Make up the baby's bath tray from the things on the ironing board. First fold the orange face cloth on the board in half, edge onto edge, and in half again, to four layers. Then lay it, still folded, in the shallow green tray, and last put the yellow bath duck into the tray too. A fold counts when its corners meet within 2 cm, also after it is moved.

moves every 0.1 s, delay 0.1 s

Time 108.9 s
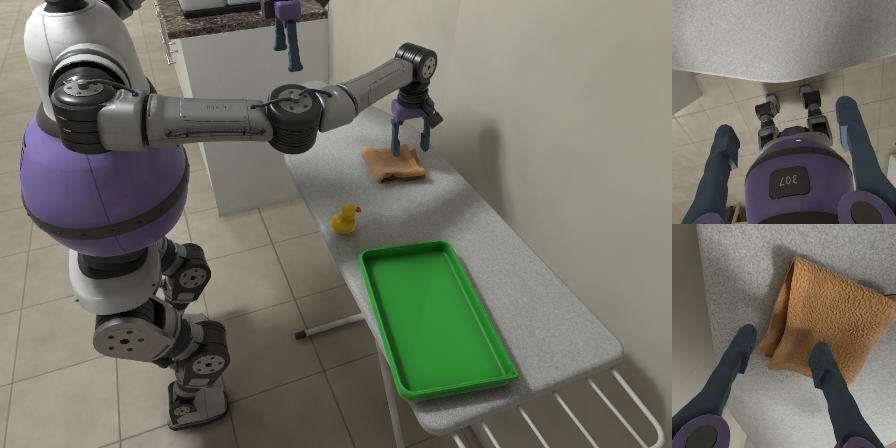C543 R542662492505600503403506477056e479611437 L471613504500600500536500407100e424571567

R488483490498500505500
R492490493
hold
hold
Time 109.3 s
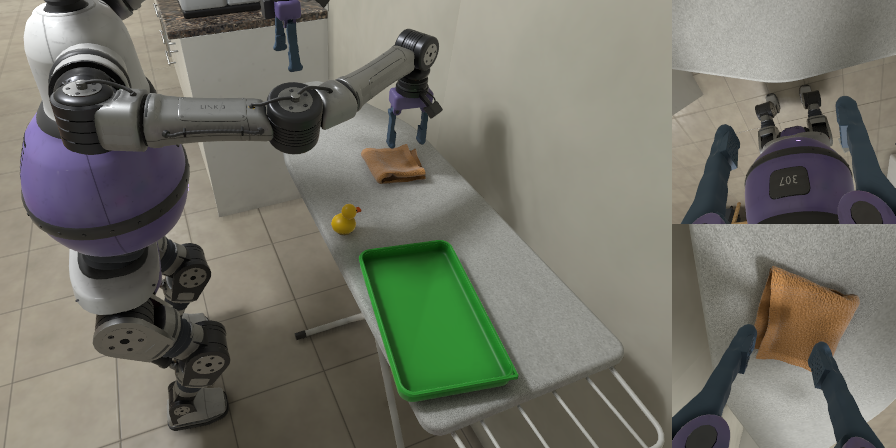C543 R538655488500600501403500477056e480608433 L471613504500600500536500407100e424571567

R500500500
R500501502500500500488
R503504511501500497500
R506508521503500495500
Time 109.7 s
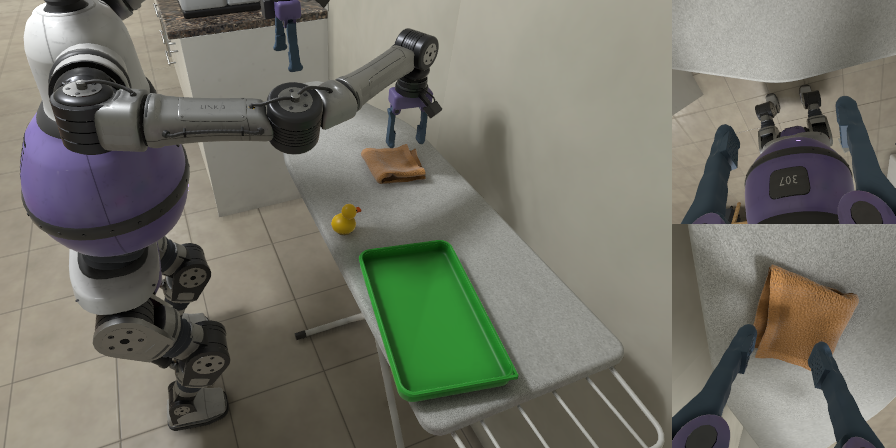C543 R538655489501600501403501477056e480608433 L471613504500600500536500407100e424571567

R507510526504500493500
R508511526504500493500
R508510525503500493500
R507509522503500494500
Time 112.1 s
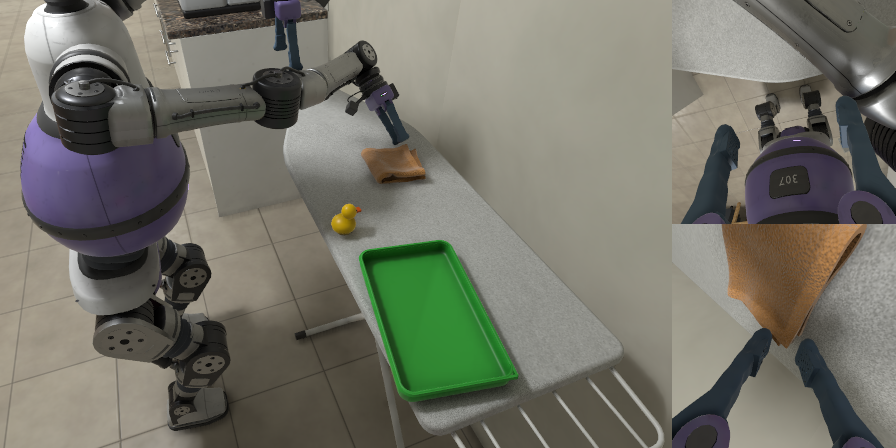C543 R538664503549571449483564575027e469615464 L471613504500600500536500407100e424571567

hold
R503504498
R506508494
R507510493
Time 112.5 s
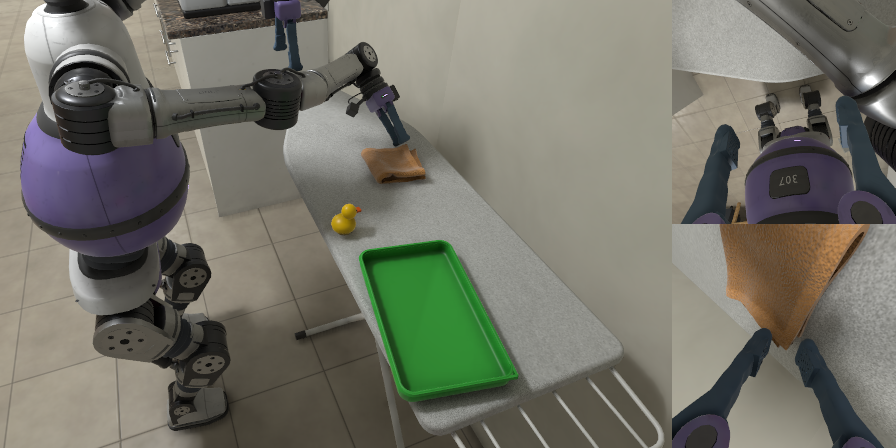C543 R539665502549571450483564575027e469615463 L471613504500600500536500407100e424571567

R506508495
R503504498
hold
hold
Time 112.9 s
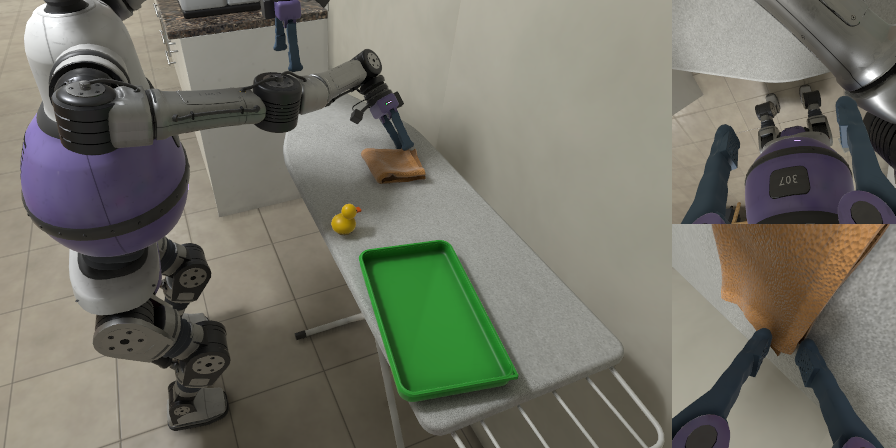C543 R541667500549571450483564575027e469616463 L471613504500600500536500407100e424571567

R500501500500499500473
hold
hold
hold
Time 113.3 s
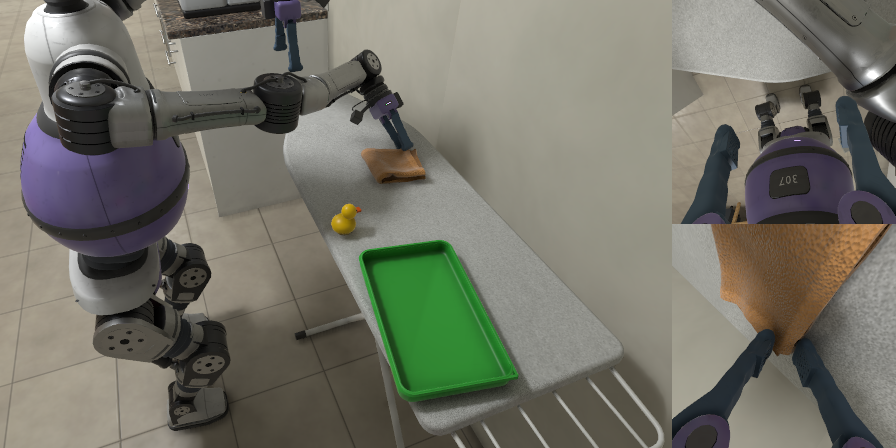C543 R541668500549571450482564574011e469617463 L471613504500600500536500407100e424571567

hold
hold
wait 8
Re498506501
Re497510501
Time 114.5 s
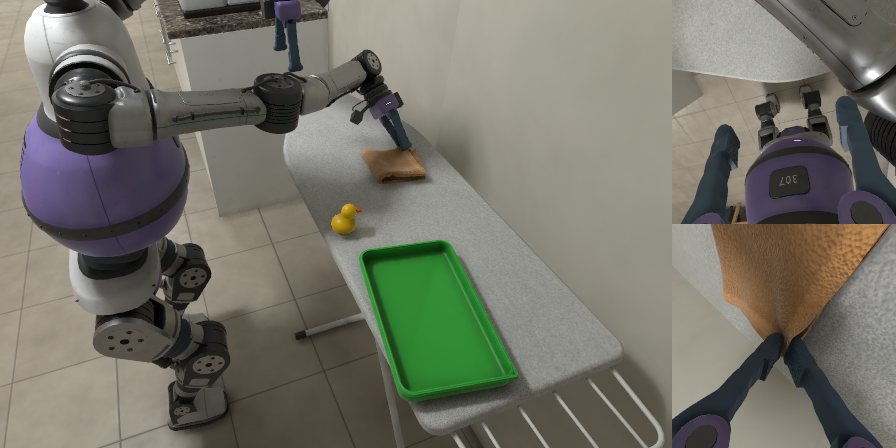C543 R541668500549571450482564574003e469617463 L471613504500600500536500407100e424571567

R500500500e497509501
R500499500500500500500e498507501
R500496500500501500500e499501501
R501494500e500496502
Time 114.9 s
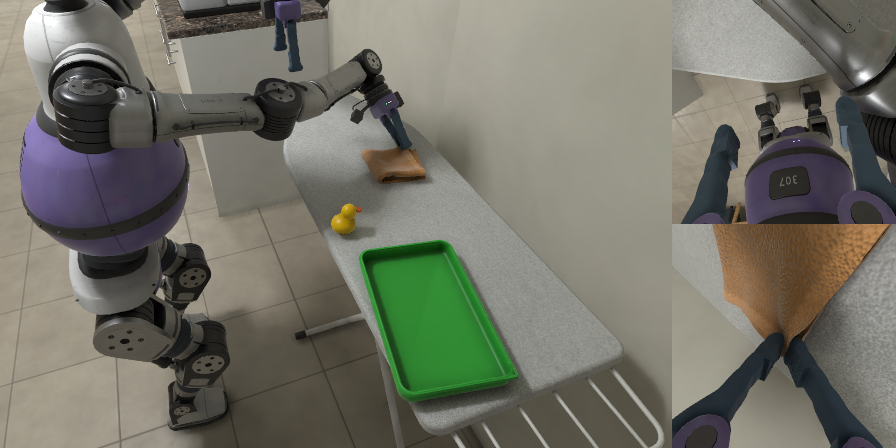C543 R541667500549572450482564575003e468620463 L471613504500600500536500407100e424570567

R502493500500501500500
R503494499501501500500
R505496498501502499500
R507498497500503498500
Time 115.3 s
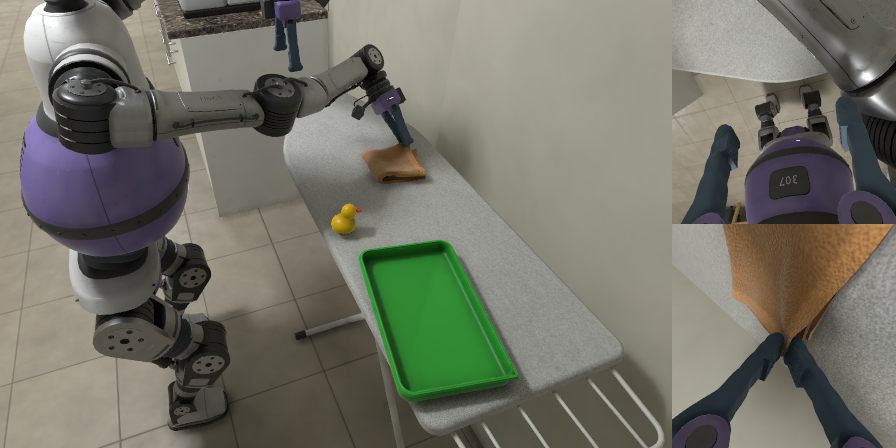C543 R542665500548572450484564575003e468618464 L471613504500600500536500407100e424570567

R507499498500503497500
R505499498500503497500
R503500499
R501500500
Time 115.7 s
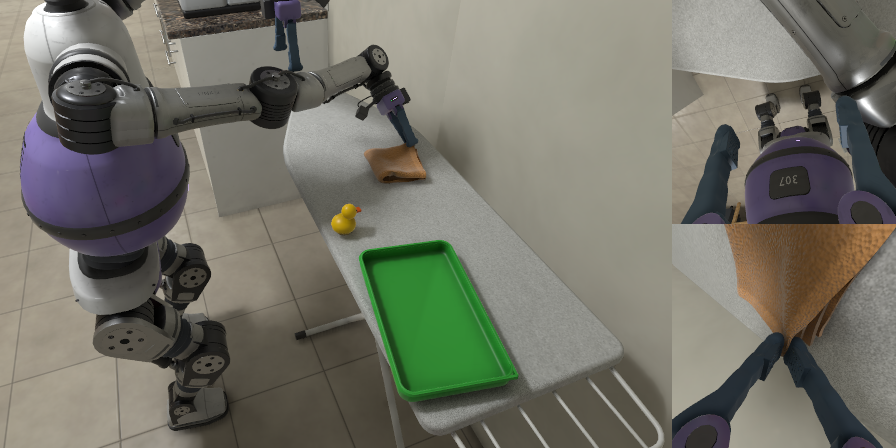C543 R545664499548570447490564576003e465617468 L471613504500600500536500407100e424570567

hold
hold
hold
hold
R501501500
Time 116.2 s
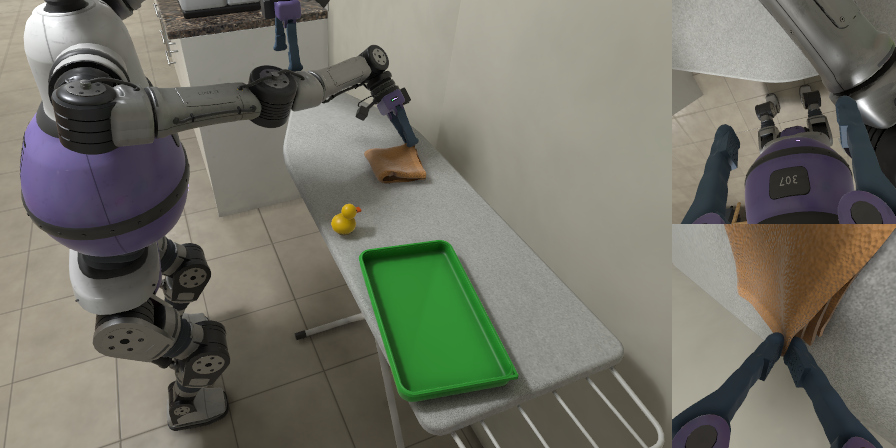C543 R545664499548570447490564576003e465616469 L471613504500600500536500407100e424570567

R501502500500499500500
hold
hold
hold
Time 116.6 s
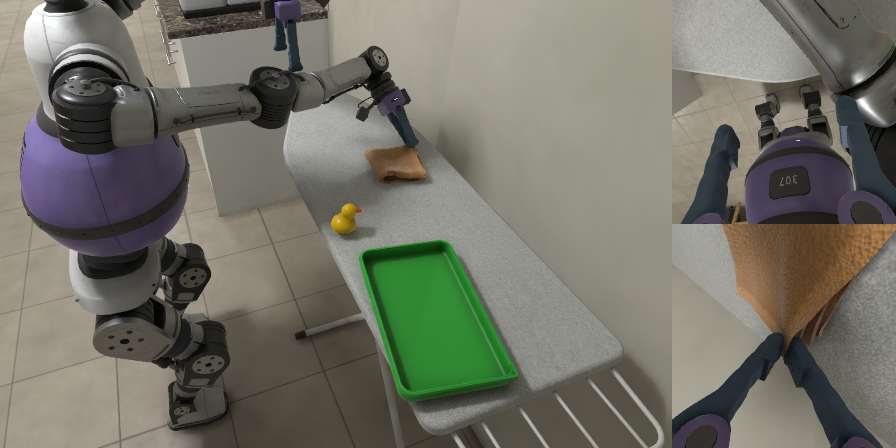C543 R545665499549570448489564576003e465617468 L471613504500600500536500407100e424570567

R500500499500500500540 L491500517
R501500499500500500540 L482500534
R500500501500500500537 L477500544
L475500546
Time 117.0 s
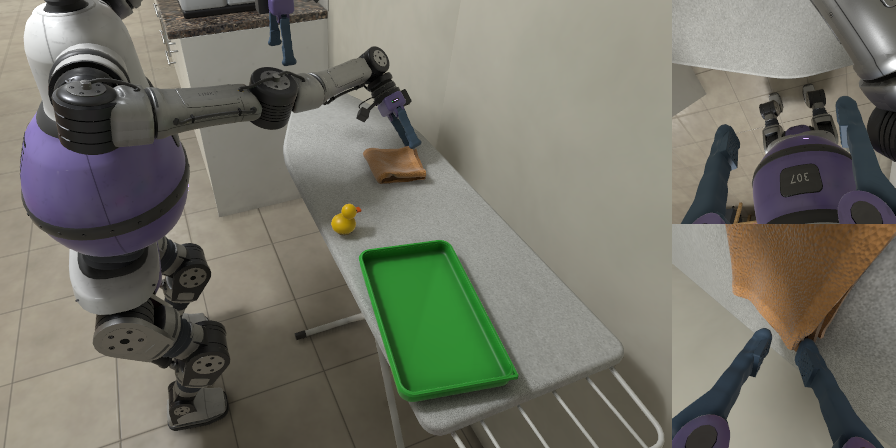C543 R545665499549570448489564576040e465617468 L466613514500600500536500407100e421571576

R499497501 L475500545
R497495503 L476500544e471502539
R496493505 L479499539
R496492505501500501500 L484499530
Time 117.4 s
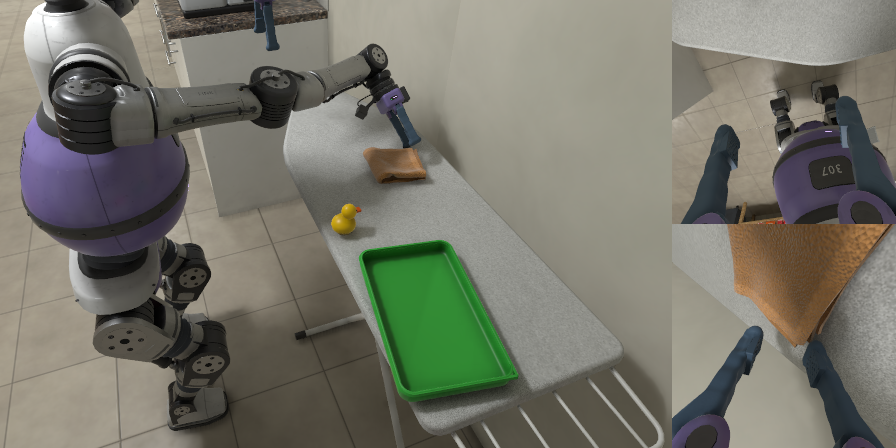C543 R544663500549570448489564576044e465616468 L456613534501600500536499407100e409572595

R495489503506501503500e511491487 L491500516
R494487501510502505500e517488476
R493486499512503506500e516489474
R494486500513503506500
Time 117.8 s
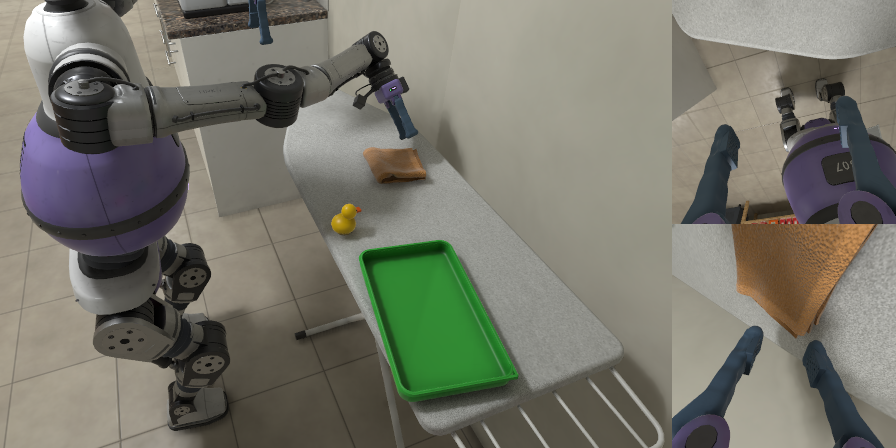C543 R542658501544577455487555582044e469613463 L452613540500600500536500407100e403574601

R497491500
R499497500502501501500
hold
L500500501
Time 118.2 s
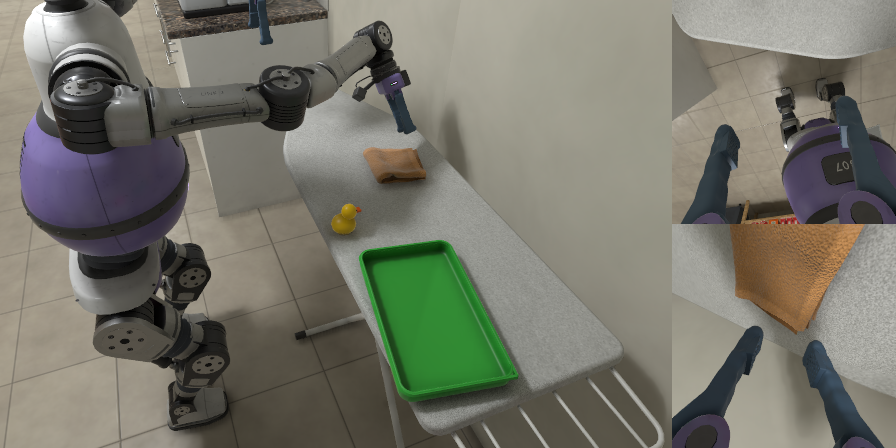C543 R541655501540583461487547587044e473611457 L452613539500600500536500407100e403573601

R500500498501500501500
R501502489506500506500 L500500500
R502505479510500511500
R504506471513500514500
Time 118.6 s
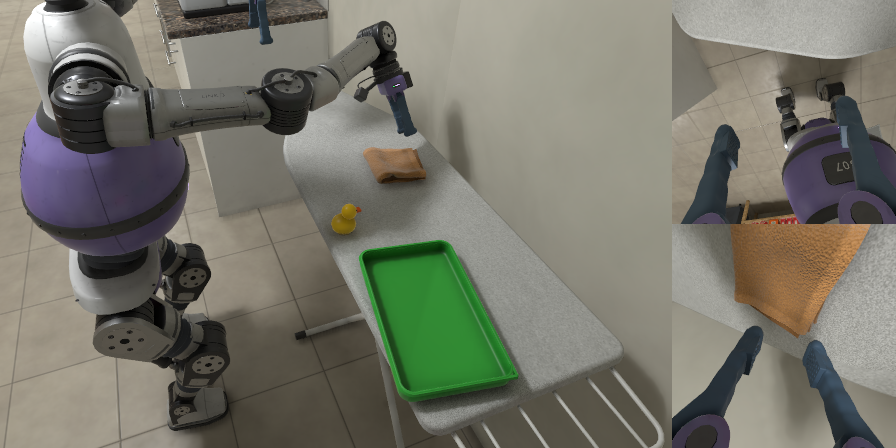C543 R541656498534588466485541590044e474611453 L452613540500600500536500407100e403573601

R504506468515500515500
R503505468516500516500
R503505469516500516500
R503504474513500513500
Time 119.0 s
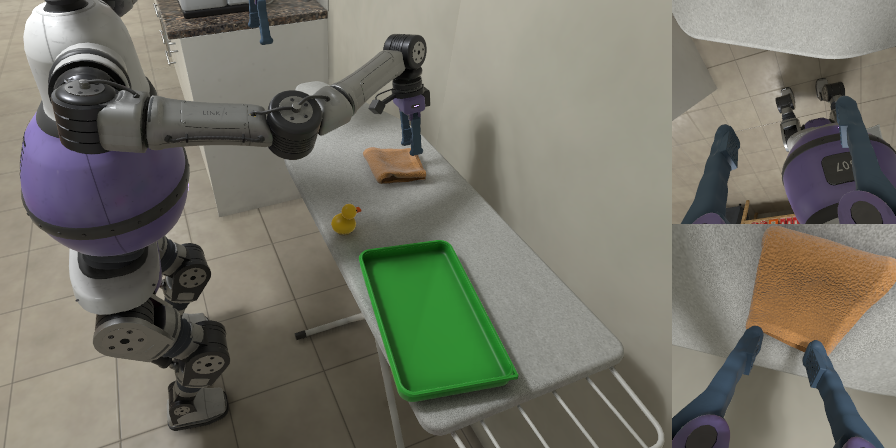C543 R542658484513598488478515596044e479614437 L452613540500600500536500407100e403573601

R502504480510500510500
R501502489505500506500
hold
R500499500500500500500
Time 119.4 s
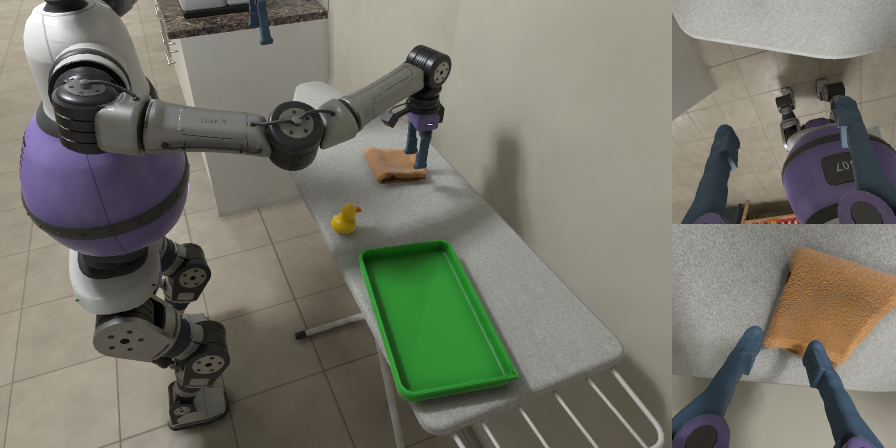C543 R543659477500600500477500597044e480615429 L452613539500600500536500407100e403573601

hold
R500502499500500500496
R501510498
R502517496
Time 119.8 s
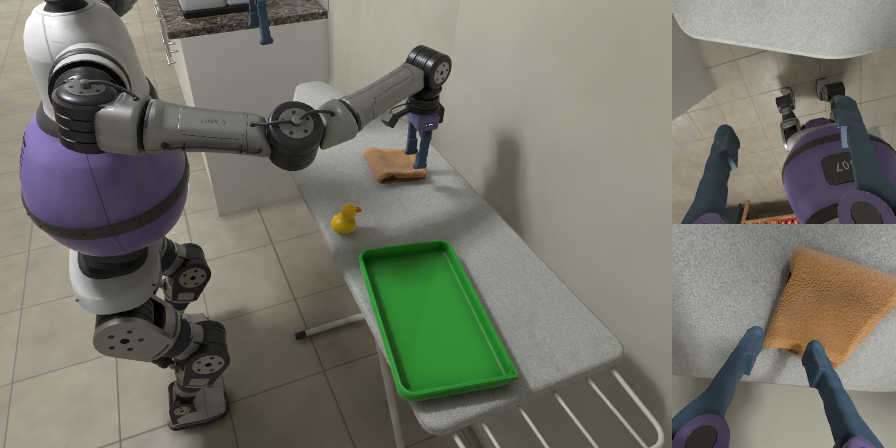C543 R543660477500600500477500597040e480615429 L452613540500600500536500407100e403573601

R501519495
R501516495500501500500
R501509498
hold
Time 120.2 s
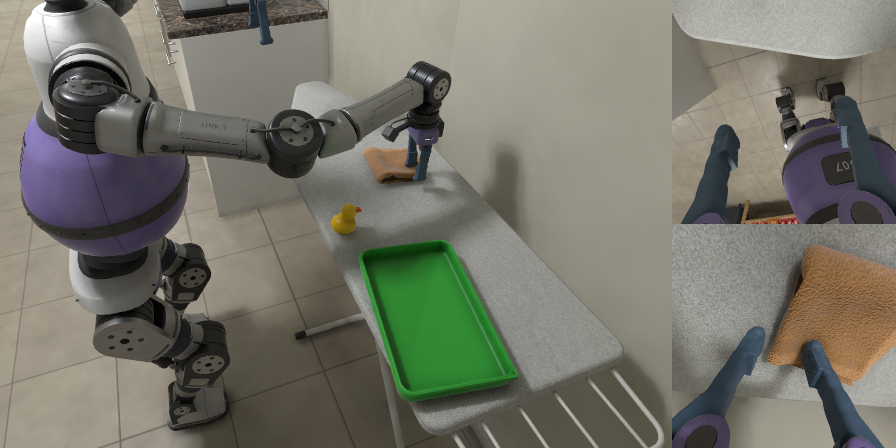C543 R544667475500600500478500597040e479618428 L452613540500600500536500407100e403573601

hold
hold
R498500506500500500460
R497500511
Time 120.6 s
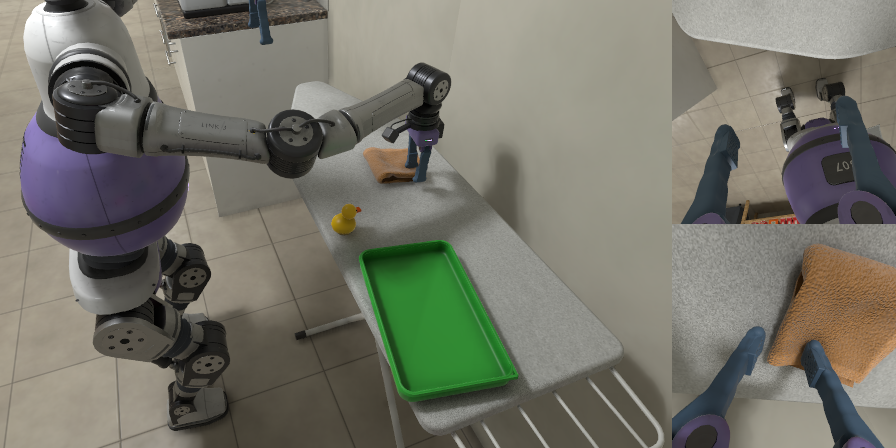C543 R544667475500600500478500597040e479618428 L452613540500600500536500407100e403573601

R498500509
hold
hold
hold
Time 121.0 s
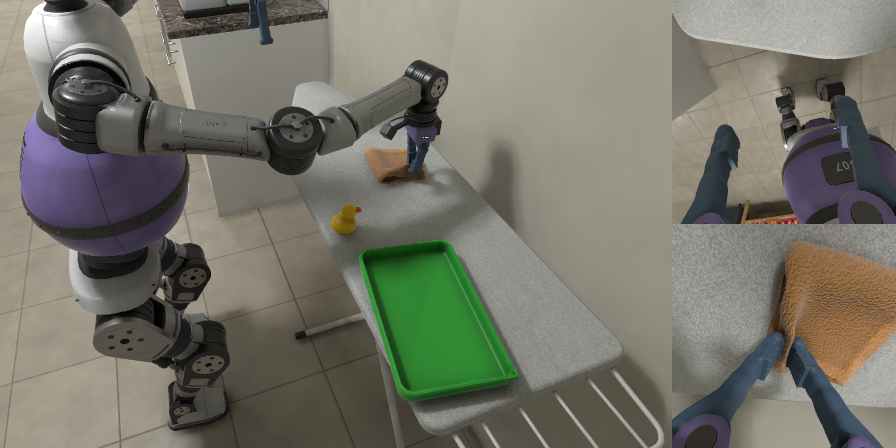C543 R543667478500600500478500597004e479618430 L452613540500600500536500407100e403573601

hold
R499498501499498500500
R497497503499496500500
R496499505500495500500
R497502504500495500500
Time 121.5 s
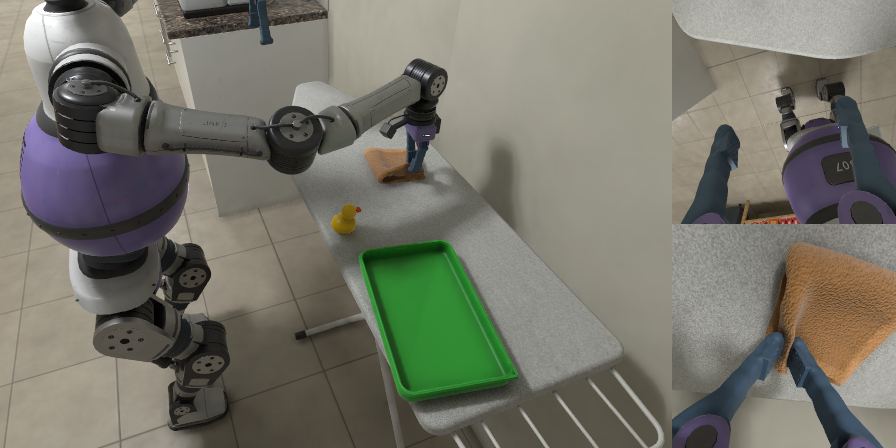C543 R543667479500600499475501597004e479618431 L452613539500600500536500407100e403573601

R498503502
R499501501500499500500
hold
hold
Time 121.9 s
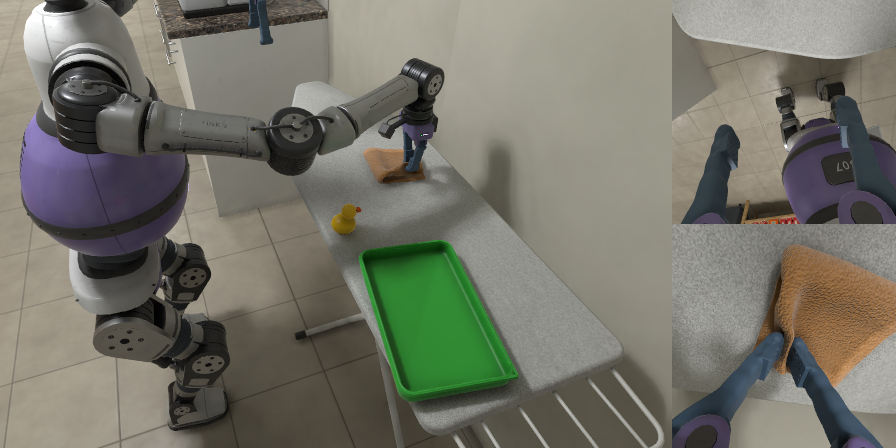C543 R542667480500600500470500596004e479618431 L452613540500600500536500407100e403573601

R499498500500498500500
R497495500500497500500
R496495502501496500500
R496498503501495500500
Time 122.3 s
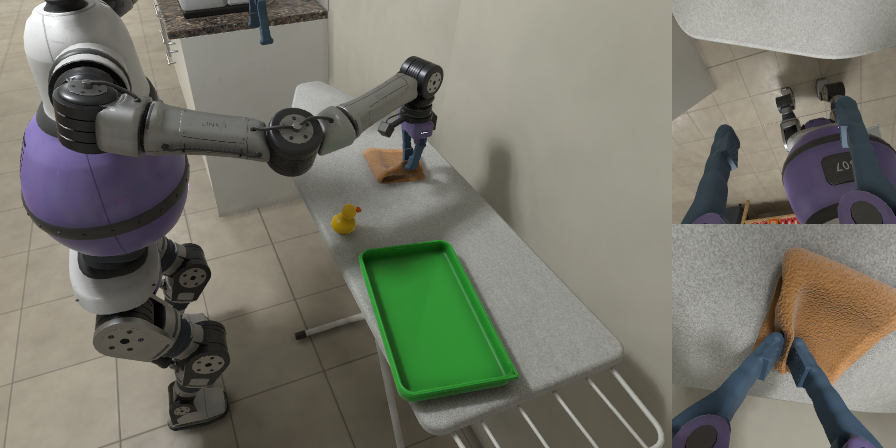C543 R541666480500600500468500595004e479618430 L452613540500600500536500407100e403573601

R496502503500496500500
R497504503500497500500
R499503502500498500500
hold
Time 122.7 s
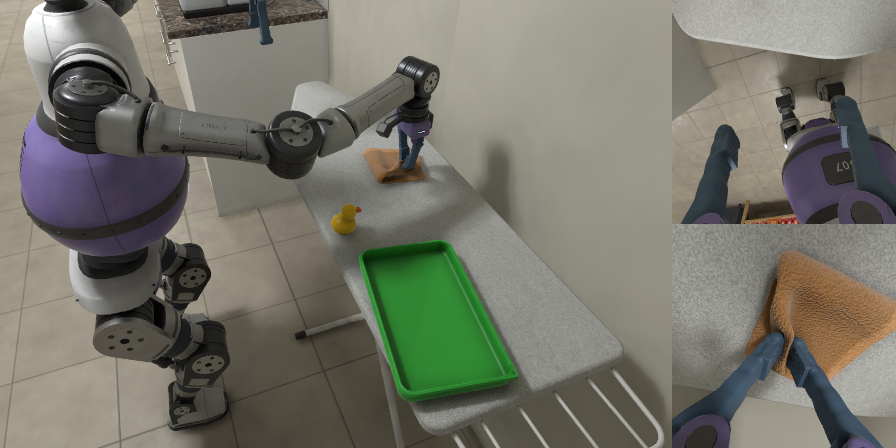C543 R539667481500600501462500593004e479619429 L452613540500600500536500407100e403573601

R500500500
hold
R501500499
R504499496499504500500
R507498493499509500500
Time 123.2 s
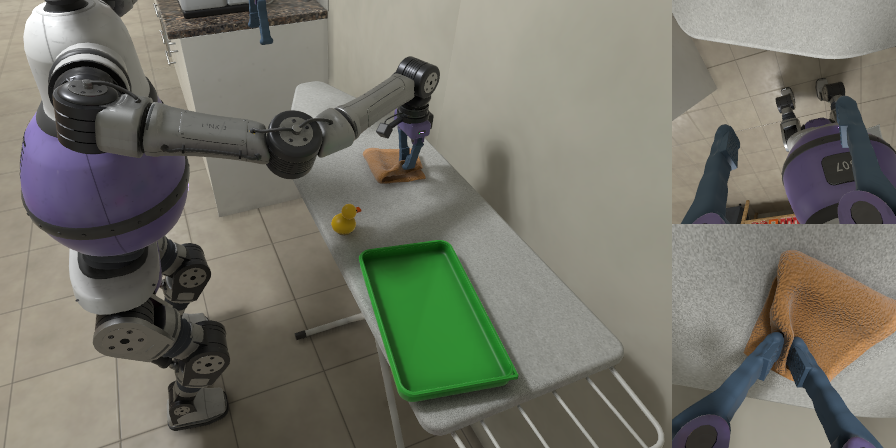C543 R540667481500600500463500593004e479619429 L452613540500600500536500407100e403573601

R507500492500510500500
R507503492500509500500
R504503495500506500500
hold
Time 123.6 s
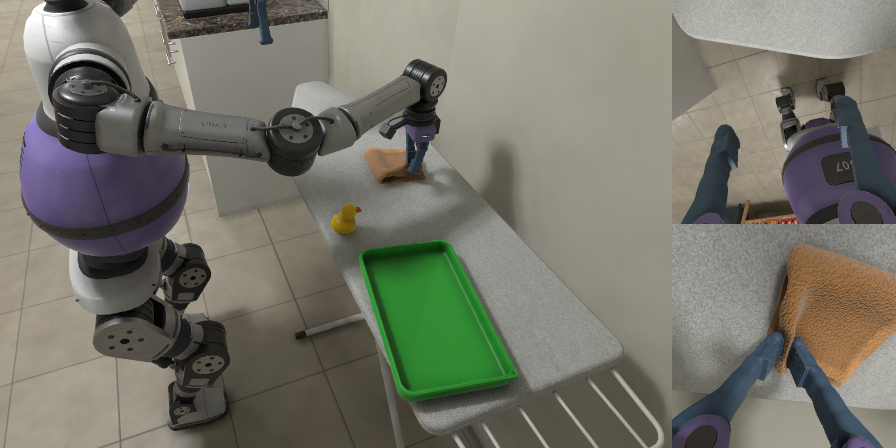C543 R543667478500600500477500597004e479618430 L452613540500600500536500407100e403573601

R500500500
hold
R501500499500500500540
R501497498
R501494496
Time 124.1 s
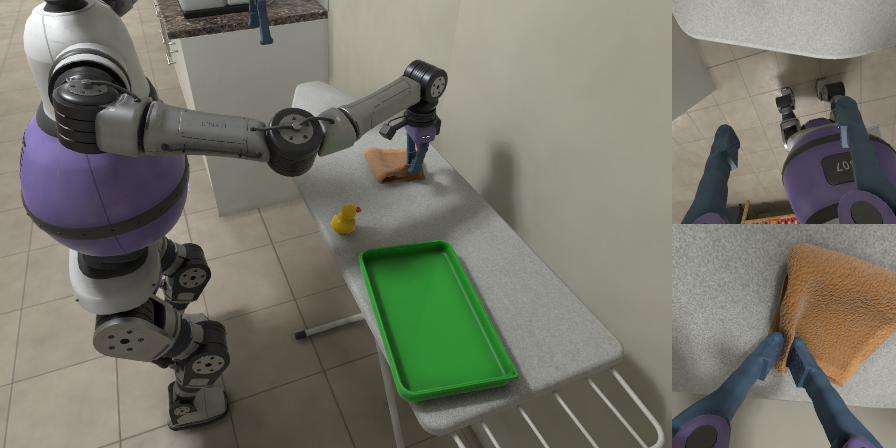C543 R543667477500600500477500597004e479618429 L452613540500600500536500407100e403573601

R501490496
R501487499
R499483507497500497500
R498482515492500493500
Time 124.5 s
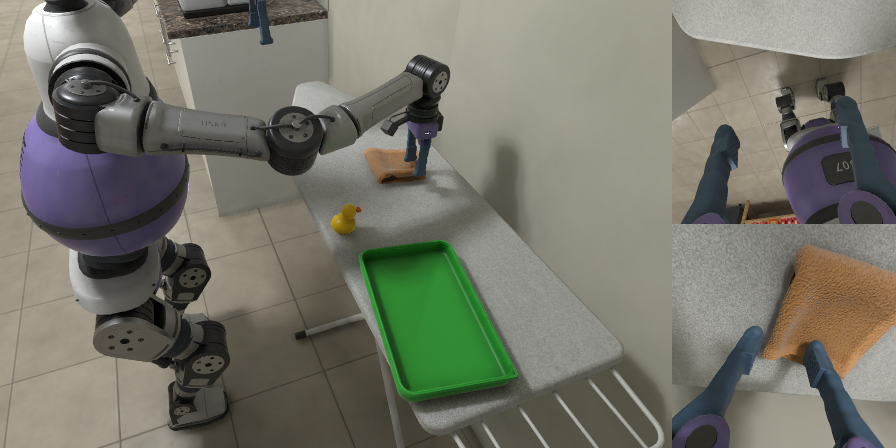C543 R543663476500600500477500597044e479616428 L452613539500600500536500407100e403573601

R497486526487500487500
R497492534484500484500
R496496537483500483500
R496495536483500482500
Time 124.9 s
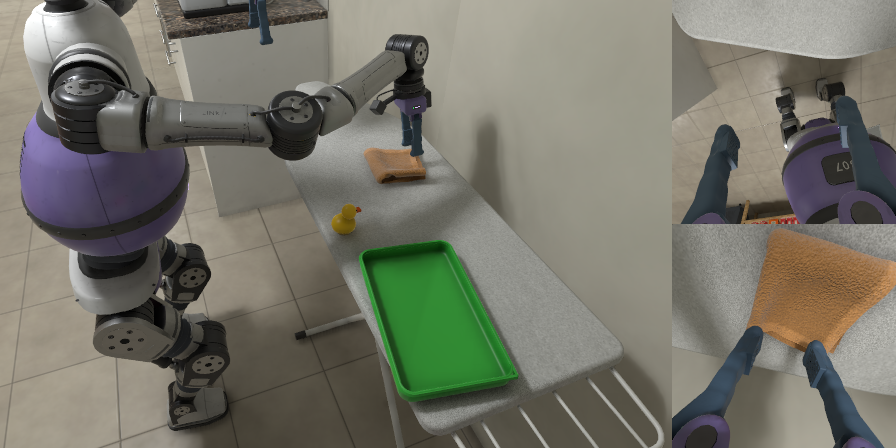C543 R542657487517597483479521595044e479613438 L452613539500600500536500407100e403573601

R497495531485500485500
R498495523489500488500
R499498513494500493500
hold
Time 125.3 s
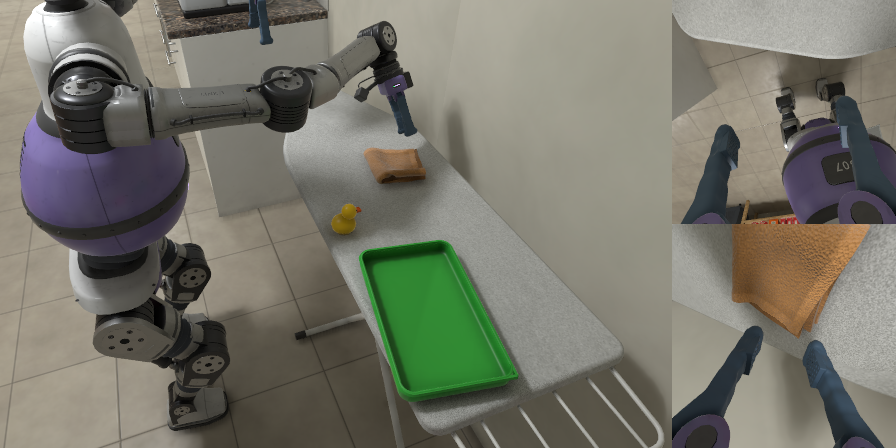C543 R541655500538584462487545588044e473610455 L452613540500600500536500407100e403573601

R500500500
hold
R500501499502499501492
R503505497508499505500
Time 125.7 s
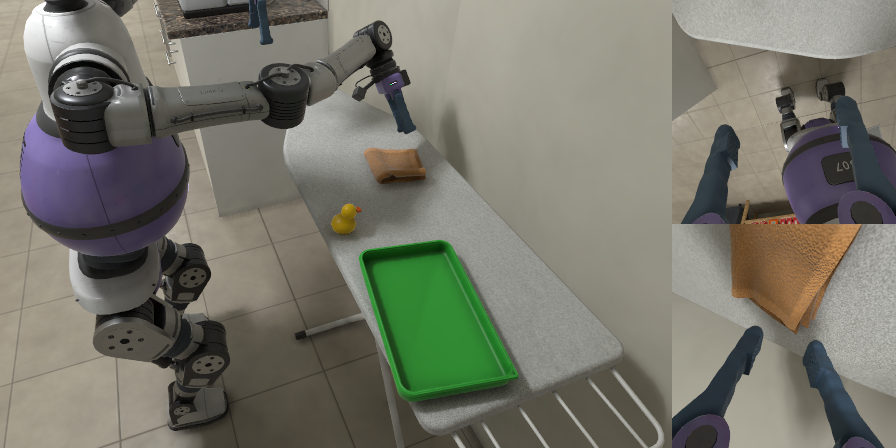C543 R541655501540583461488547587044e473610457 L452613540500600500536500407100e403573601

R506509495515499510500
R507510494518498512500e507509477
R507510494518498512500
R506511495517499511500
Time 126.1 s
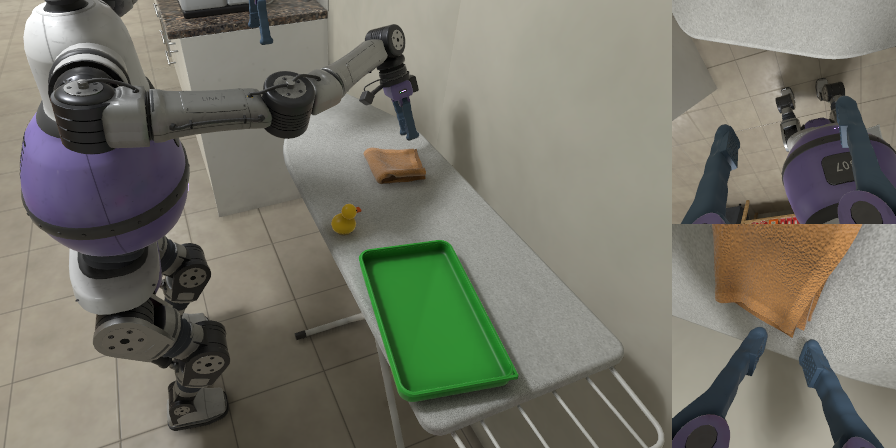C543 R543658499530593478481528594036e476612450 L452613540500600500536500407100e403574601

R505512497515499509500
R503515498509499506500
R502518498
R501517499
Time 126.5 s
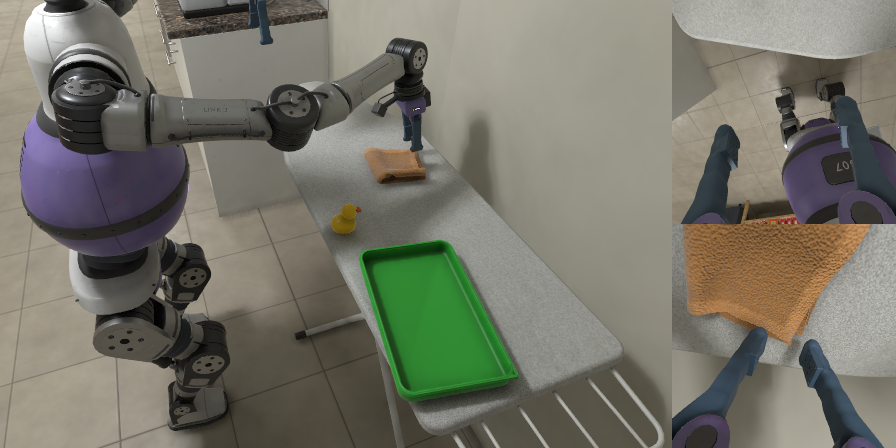C543 R545664498516599499477505597036e477615445 L452613539500600500536500407100e403574601

R500512500
R500506500
hold
hold
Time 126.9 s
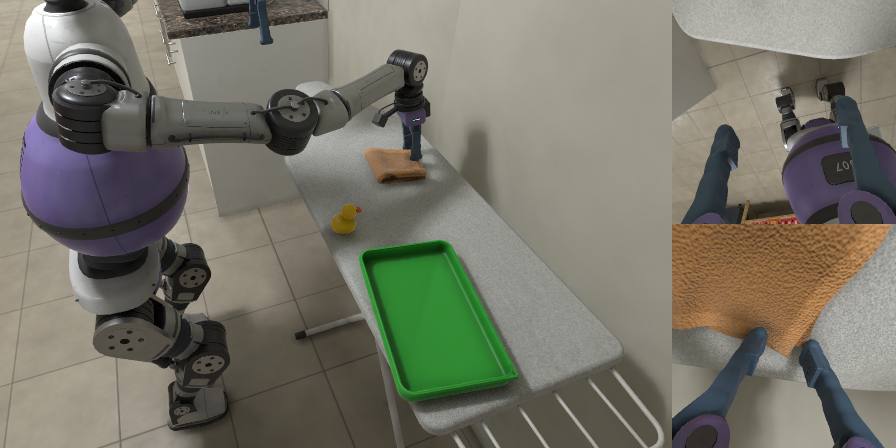C543 R545669497516599499477505597036e476617445 L452613539500600500536500407100e403573601

R500499503494500497490
R500497505488500495500
R500496507486499494500
R500497505486499494500
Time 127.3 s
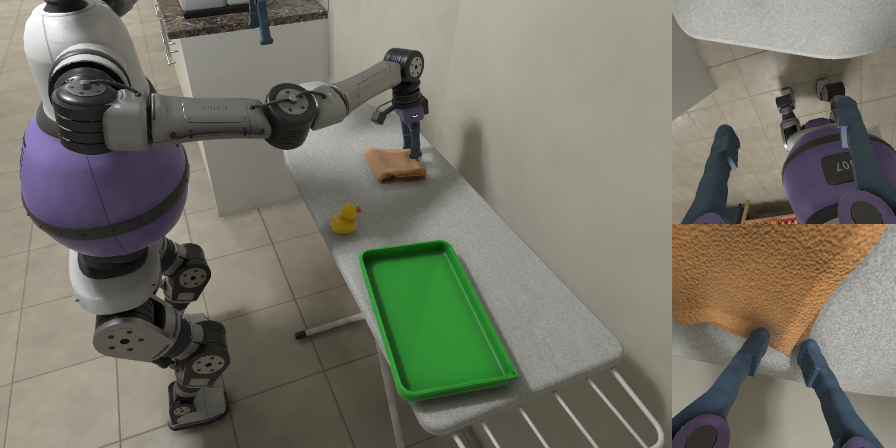C543 R545668499520598490477514596026e475615450 L452613539500600500536500407100e403574601

R501499501486500494500
R501500499487500494500
R501500498490499495500
R502501495493499497500
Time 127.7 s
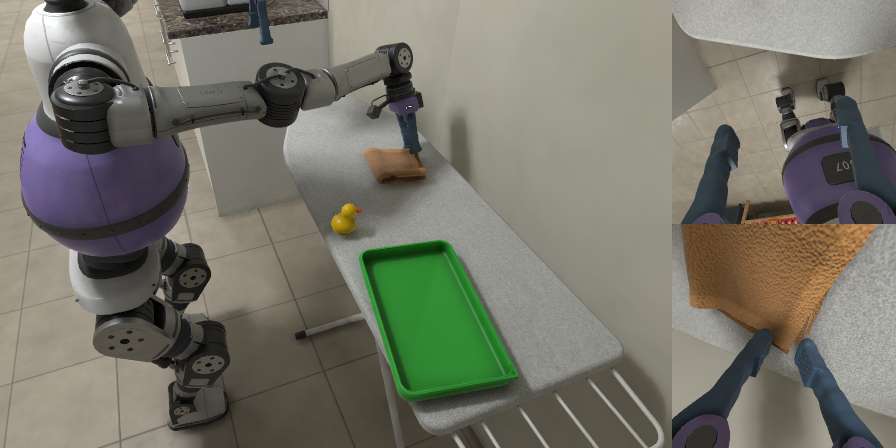C543 R545668499529591470479536591026e469612463 L452613540500600500536500407100e403574601

R502501492
R501501493
hold
R500500499
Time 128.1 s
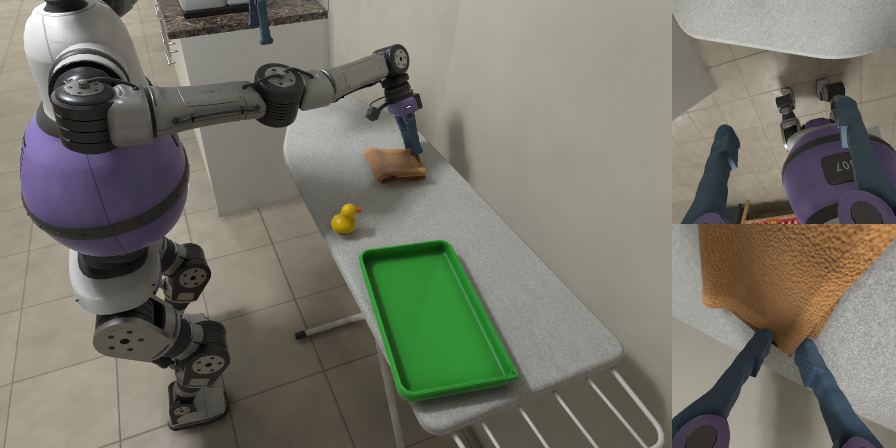C543 R546668497531588465479542588026e470613462 L452613540500600500536500407100e403574601

hold
hold
R502503497500500499490
R502505495500500498490
